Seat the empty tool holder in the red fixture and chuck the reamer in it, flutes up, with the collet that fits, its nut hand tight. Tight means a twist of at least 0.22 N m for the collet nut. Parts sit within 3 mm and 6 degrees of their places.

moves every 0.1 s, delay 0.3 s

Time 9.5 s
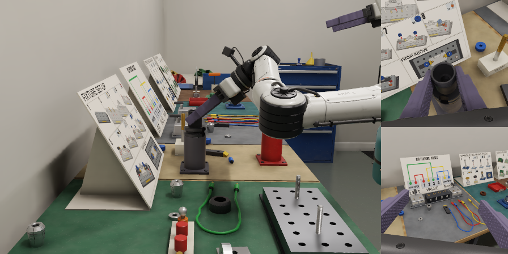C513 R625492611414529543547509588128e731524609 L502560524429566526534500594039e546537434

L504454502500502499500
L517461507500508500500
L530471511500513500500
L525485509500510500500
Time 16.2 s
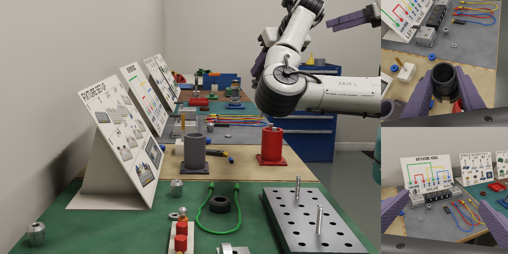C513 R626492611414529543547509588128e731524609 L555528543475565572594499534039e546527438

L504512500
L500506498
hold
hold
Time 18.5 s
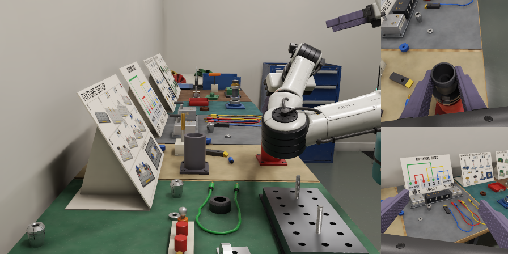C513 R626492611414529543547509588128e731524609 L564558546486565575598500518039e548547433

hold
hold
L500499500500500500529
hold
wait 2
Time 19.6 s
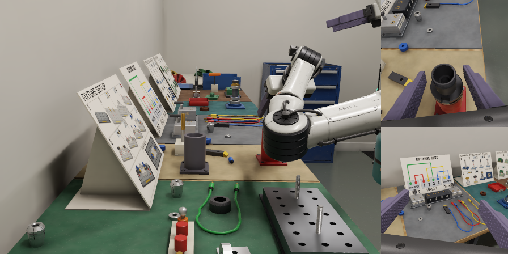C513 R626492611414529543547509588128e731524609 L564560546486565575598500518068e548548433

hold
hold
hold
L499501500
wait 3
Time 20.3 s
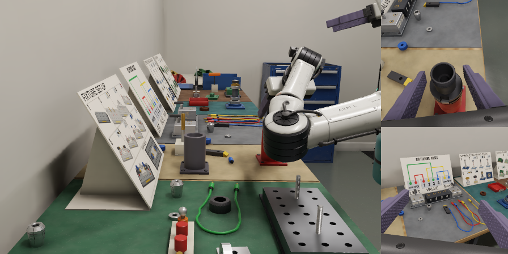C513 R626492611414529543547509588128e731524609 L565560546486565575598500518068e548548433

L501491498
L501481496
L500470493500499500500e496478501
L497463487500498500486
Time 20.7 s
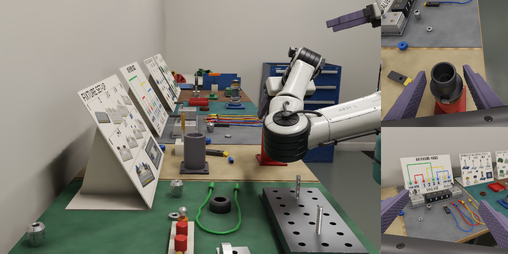C513 R626492611414529543547509588128e731524609 L564560546486565575598500518068e548548433

L485471476500495500500
L472485465500492500500
L465494460500491500500
L463499460500490501500
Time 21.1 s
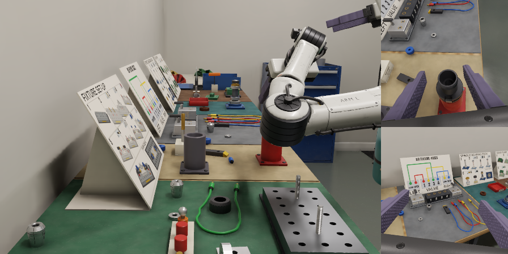C513 R626492611414529543547509588128e731524609 L563547541484565574598500521068e547540432

L463500460500489501500
L463500459500489500500
L463500459500489500500
L463501459500489500500
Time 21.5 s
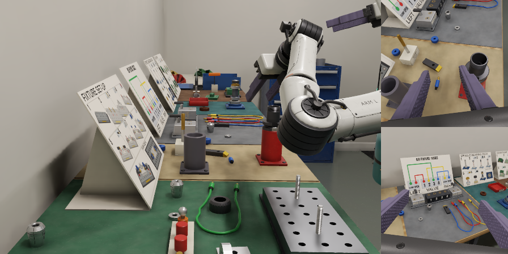C513 R626492611414529543547509588128e731524609 L550544526475564572594500533054e552539414

L463501459500488501500
L463500459500488501500
L463500459500489500500
L463500458500489500500
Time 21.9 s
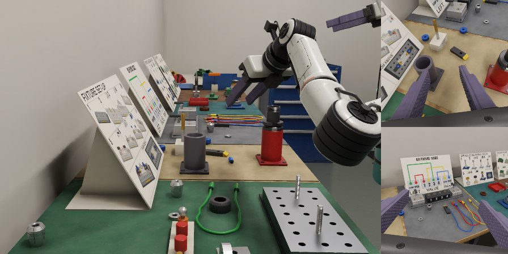C513 R626492611414529543547509588128e731524609 L531544505461564566586500550054e563538396

L463500458500489501500
L463499459500489501500
L464500459500489500500
L464500458500489500500
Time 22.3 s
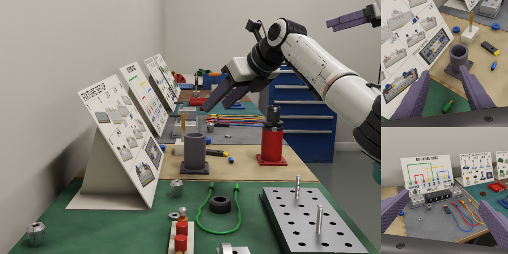C513 R626492611414529543547509588128e731524609 L515544486450564559577500564054e575534385

L463500457500489501500
L463500458499488501500
L464500458500488501500
L464500458500489501500
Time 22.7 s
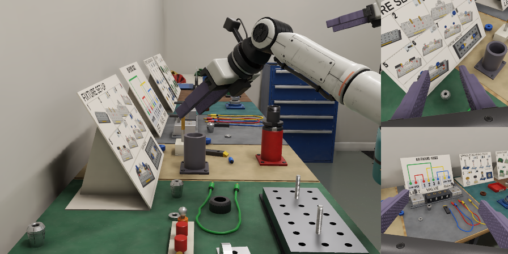C513 R626492611414529543547509588128e731524609 L499544467441563550565500576054e582530380

L464501458500489500500
L463503460500489500500
L462507461500488501500
L461511463500488501500
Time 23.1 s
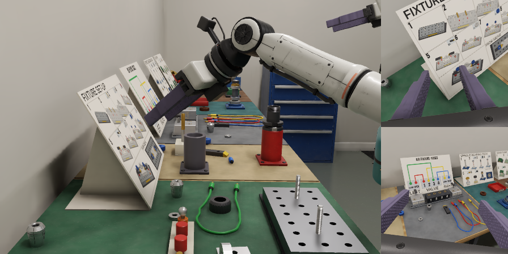C513 R626492611414529543547509588128e731524609 L482544448433563540551501586054e584529379

L460516467500488501500e484508510
L459521470500488501500
L460525474500488501500
L461530477499488501500
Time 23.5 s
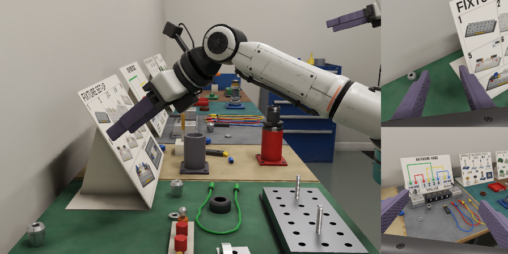C513 R626492611414529543547509588128e731524609 L465548431427563528536500593054e579533382

L462532479499488501500
L464534482500488501500
L470535486500489501500
L477535490500490501500
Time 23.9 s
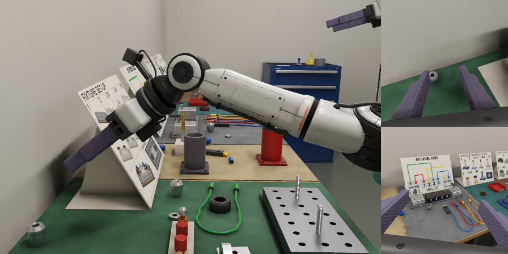C513 R626492611414529543547509588128e731524609 L448560419423562514519500598054e571538389

L486528495500493501500
L493519499500495501500
L498510501
hold
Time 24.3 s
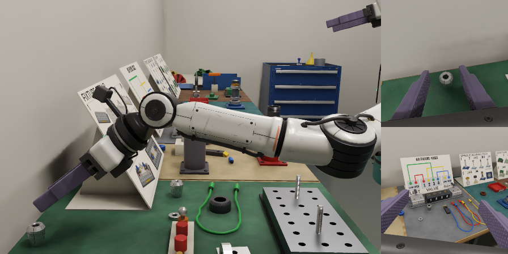C513 R626492611414529543547509588128e731524609 L436576413422562503503500600054e563544399

hold
hold
hold
hold
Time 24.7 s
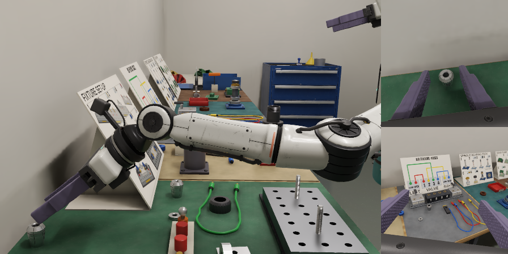C513 R626492611414529543547509588128e731524609 L435579413421562500500500600054e562546400

L496504500
L493510500
L490515501500500501500
L489516500
L491514501
L494509500
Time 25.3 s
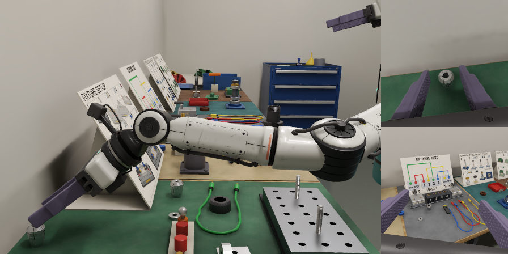C513 R626492611414529543547509588128e731524609 L433582413421561500500500600054e561547402

L497504500
hold
hold
L500500499500500500460
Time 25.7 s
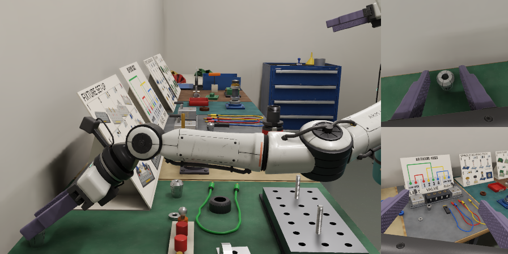C513 R626492611414529543547509588128e731524609 L429588413421561500500500600054e558548407

L500501499500500500460
L500500500500500500460
L500500500500500500460
hold
hold
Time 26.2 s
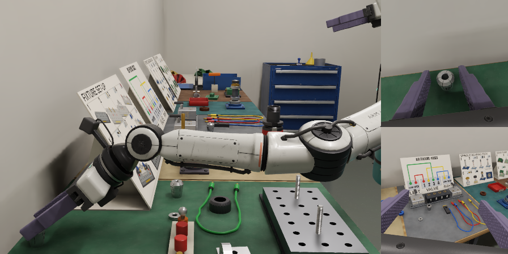C513 R626492611414529543547509588128e731524609 L429588413421561500500500600052e558549408

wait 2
L500492500
L500482500
L500468500
L500458501
L500451501
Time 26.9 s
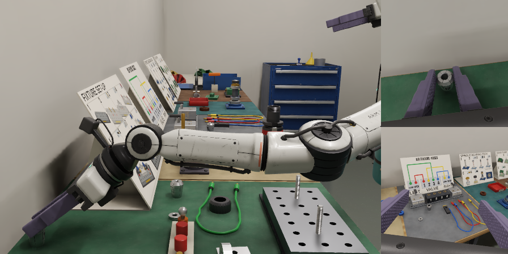C513 R626492611414529543547509588128e731524609 L429587413421561500500500600032e558548408

L501449501
L504449504500501500500
L509451509500502500500
L517457517500504501500
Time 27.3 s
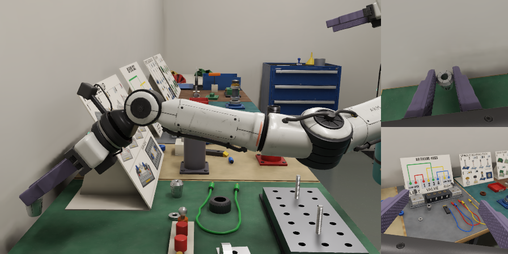C513 R626492611414529543547509588128e731524609 L429570413421561500500500600032e556542407

L525464525500505501500
L531473531500507500500
L534480535500508499500
L536487536500509499500
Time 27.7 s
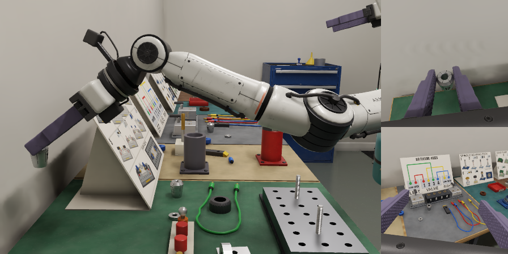C513 R626492611414529543547509588128e731524609 L434548417421561503504500600032e556535406

L537491537500509500500
L538495538501509500500
L538497538501509499500
L538500538500509499500
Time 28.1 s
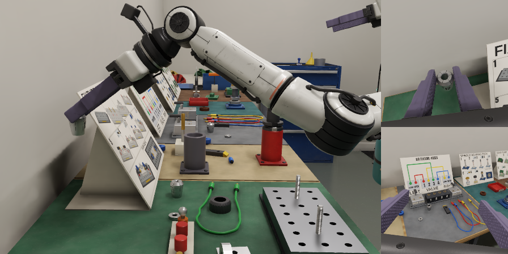C513 R626492611414529543547509588128e731524609 L448538432421561511515501599032e561535399

L538501539500509499500
L538501539500509499500e506497493
L539501539501509499500
L539501538501509499500
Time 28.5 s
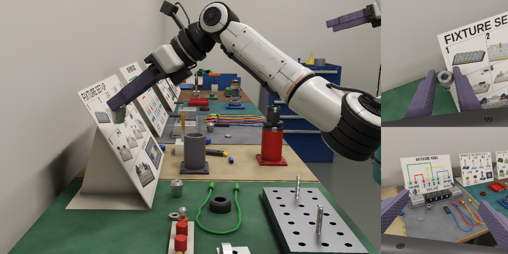C513 R626492611414529543547509588128e731524609 L465536449423560521527501596032e566535393

L539501538500509499500
L538501539500509500500
L539500539500509500500
L539500538500509499500
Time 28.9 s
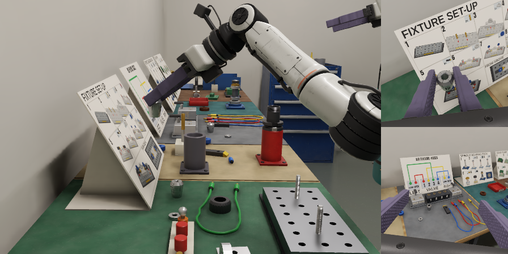C513 R626492611414529543547509588128e731524609 L482537465427561531539500592032e568534391

L539500538501509499500
L538501538501509500500
L538500537500509500500
L538500537500509499500
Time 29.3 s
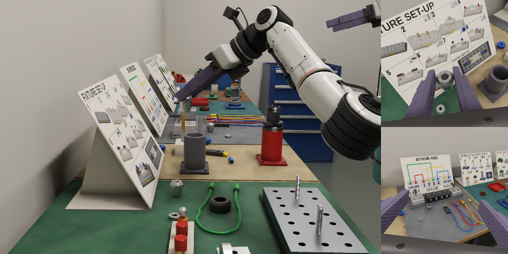C513 R626492611414529543547509588128e731524609 L499537483432561540551501586032e565535394

L539500537500509499500e484497524
L539500537500509500500e484497526
L539500537500509500500e483498532
L539500537500508500500e483497534
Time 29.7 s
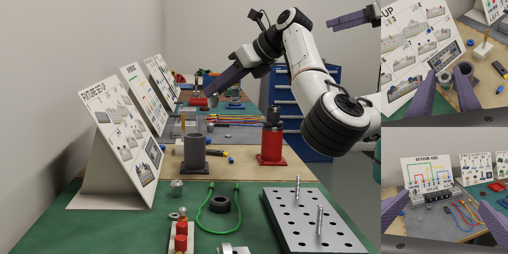C513 R626492611414529543547509588128e731524609 L517537499438561549562500578032e559535402

L539500537500508500500e485494537
L539499537500509500500
L539500537500509500500
L538500537501509500500
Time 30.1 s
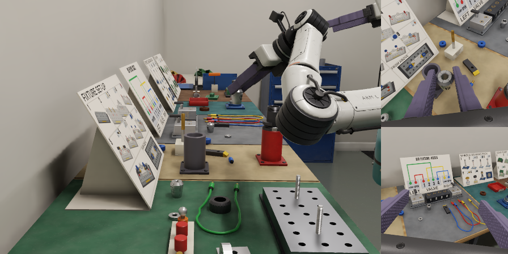C513 R626492611415529543547509588128e731524609 L534537516445561557572501570032e551534416

L538500536501509499500
L535503532500508500500
L530507527500507500500
L518511516
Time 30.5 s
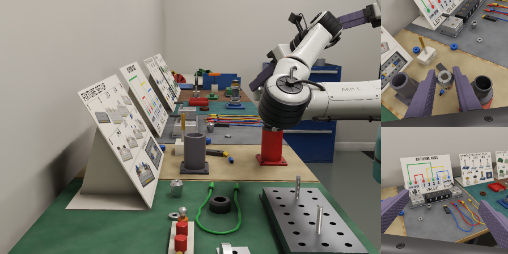C513 R626492611414529543547509588128e732524608 L551537533453561563580501559032e546531435

L506513505
L501509500
hold
hold
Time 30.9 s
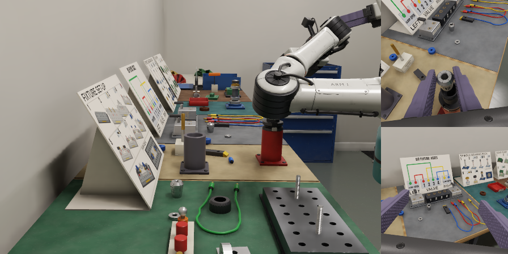C513 R626492611414529543547509588128e732524608 L564540544459562567586500552032e545531449

hold
hold
hold
L500499500
hold
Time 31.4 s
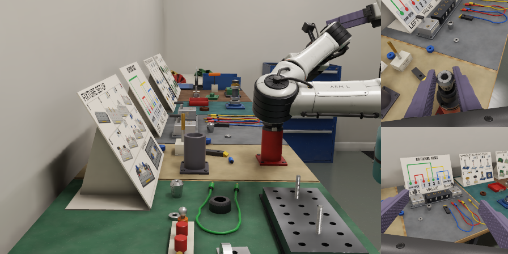C513 R626492611414529543547509588128e732524608 L564543545459561568586500552032e545532448

L500499500
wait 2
L500505500500500501500
L500510500
L500514500501500501500
L501515500
L501512500
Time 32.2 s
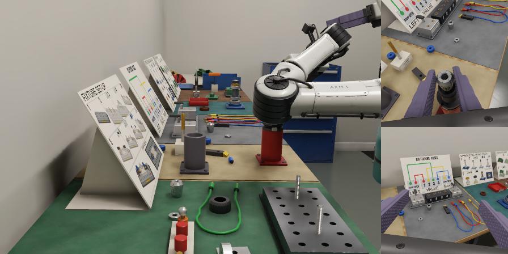C513 R626492611414529543547509588128e732524608 L564544545459561568586501552032e545533448

L500509499
hold
L500501500
hold
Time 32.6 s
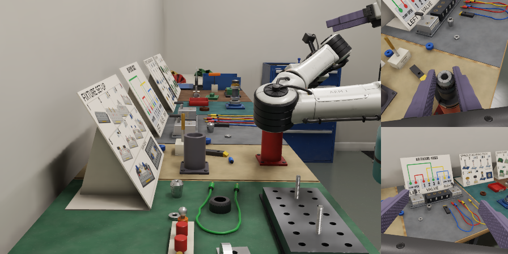C513 R626492611414529543547509588128e732524608 L564550545458560568586501552032e545537447

hold
L500501500499500500518
hold
hold
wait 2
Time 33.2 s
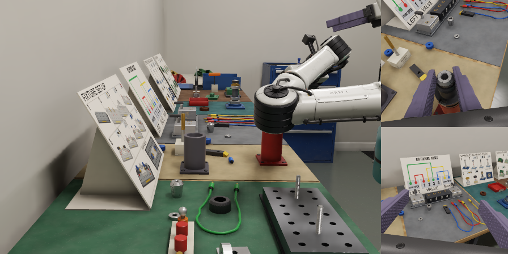C513 R626492611414529543547509588128e732524608 L564550545458560568586501552032e546538447

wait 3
L501492499
L499484499500500500494
L490480501500499500500
L478481503500498499500
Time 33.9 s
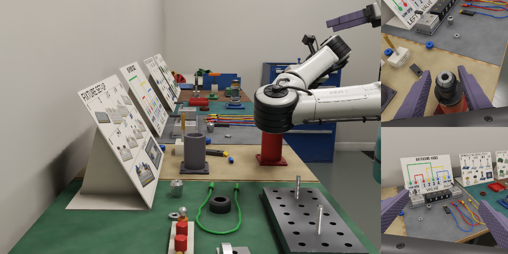C513 R626492611414529543547509588128e732524608 L564551545458561568586501552050e546538447

L464488507500496499500
L455497510500495500500
L452504511500495500500e500503492
L451508510501494500500
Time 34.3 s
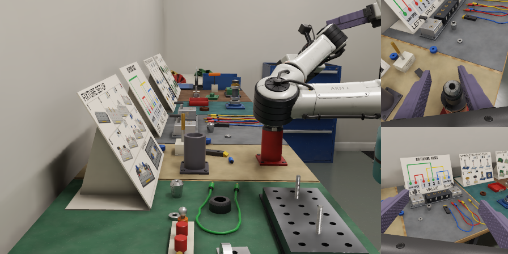C513 R626492611414529543547509588128e732524608 L559543545458561567585501553050e545533447

L453514510501494501500
L455520510500494500500
L457524510500494500500
L459528510500495500500
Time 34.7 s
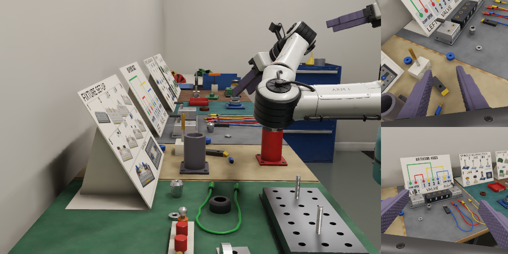C513 R626492611414529543547509588128e731524609 L538544549453562563580500560044e545535444

L461530509500495500500
L462530510500495501500
L466528511500495501500
L472525511501495500500
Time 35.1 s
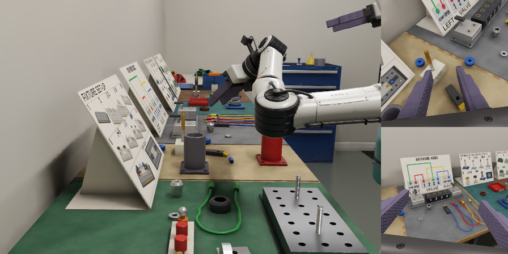C513 R626492611414529543547509588128e731524609 L519554554448563559575500566044e546540445

L481518510
L489512509500498501500
L495506505
hold
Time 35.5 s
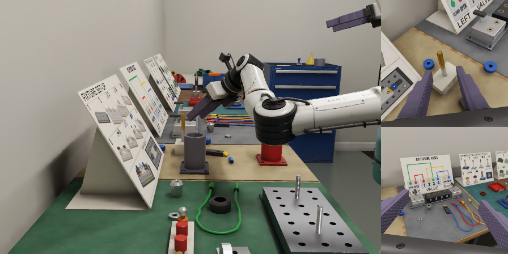C513 R626492611414529543547509588128e731524609 L504566558444563554570500572044e547545450

L500500500
hold
L500501501
L496505504
L492509507
